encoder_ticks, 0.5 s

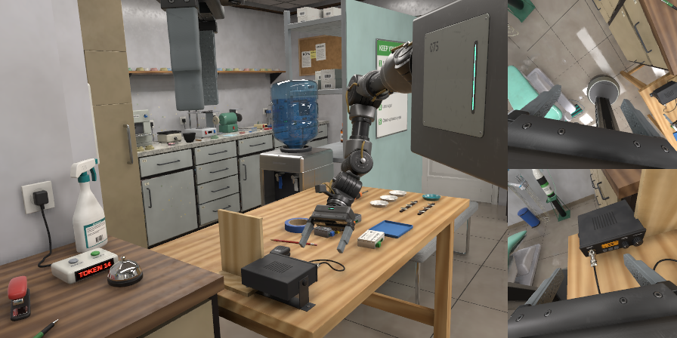R joints 46 83 -123 111 21 13 49, 292 -387 112, 47 64 -61, 76 -64 -9, 110. L joints 143 32 -130 102 -74 41 150, 497 301 535, 0 0 -100, 0 -100 0, 110. Torso joints 888. Base. Camera 445 682 535, 2 -98 -19, -100 -1 -5
2576,2994,646,3316,2290,2197,2601,110,3677,2409,569,3211,1203,2512,3758,110,888,0,0,2048

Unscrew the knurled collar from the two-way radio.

2594,2959,665,3246,2225,2295,2738,70,3676,2407,569,3208,1203,2512,3757,110,888,0,0,2048
